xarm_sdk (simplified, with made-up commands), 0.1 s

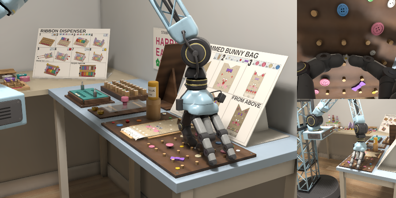R 590 -315 6, -1 -5 -100, -25 -97 6, 8, tips 0 -18 158, 30 121 161, 0 14 160, -30 117 164. Base. Camera -202 -1001 426, 64 72 -26, 75 -66 0
arm.set_servo_cartesian([590.4, -315.4, 5.7, 176.8, 0.0, -14.3])
arm.set_gripper_position(46)
arm.move_thumb(0.0, -17.6, 157.8)
arm.move_index(30.3, 120.6, 160.7)
arm.move_middle(0.0, 13.9, 159.9)
arm.move_ring(-30.3, 116.6, 163.7)
base.move(0.0, 0.0, 0.0)

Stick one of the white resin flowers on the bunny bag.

arm.set_servo_cartesian([592.3, -310.4, 24.6, 176.7, -0.1, -14.3])
arm.set_gripper_position(28)
arm.move_thumb(0.0, -16.5, 157.5)
arm.move_index(30.3, 119.6, 161.7)
arm.move_middle(0.0, 11.8, 158.9)
arm.move_ring(-30.3, 116.4, 163.8)
base.move(-0.2, 0.0, 0.0)
